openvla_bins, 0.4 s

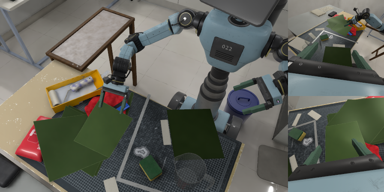R -156 57 1070, -25 96 14, -94 -27 22, 98. L 366 12 847, -87 33 36, 1 -72 69, 110. Camera 1762, 0 -61 -80

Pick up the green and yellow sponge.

175 178 98 123 96 92 227 128 128 128 128 128 128 255
